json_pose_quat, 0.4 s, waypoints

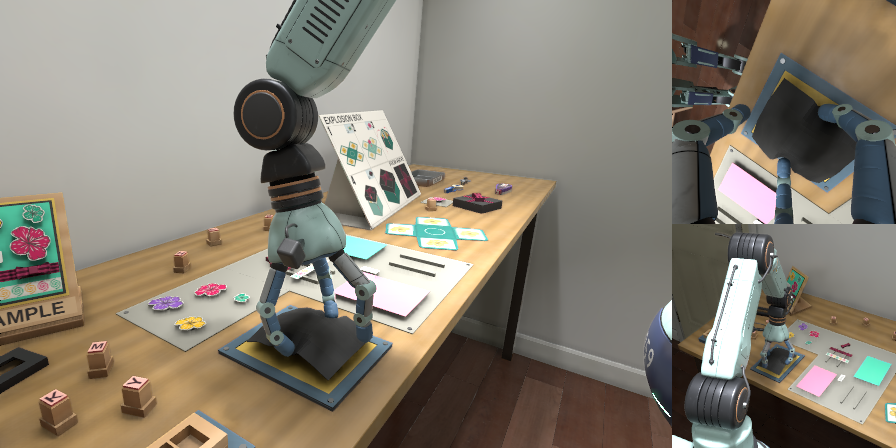R 428 113 40, -27 4 -96, 95 -16 -28, 87, tips 0 -51 147, 45 26 147, -45 26 147. Base. Camera 247 502 308, 38 -87 -31, -91 -41 2
{"arm": {"position": [0.428, 0.113, 0.040], "rotation": [0.105, -0.755, -0.641, 0.092], "gripper": 0.087, "thumb": [0.000, -0.051, 0.147], "index": [0.045, 0.026, 0.147], "middle": [-0.045, 0.026, 0.147]}, "base": [0.000, 0.000, 0.000]}

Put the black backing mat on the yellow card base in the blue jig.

{"arm": {"position": [0.429, 0.115, 0.026], "index": [0.045, 0.025, 0.147]}}
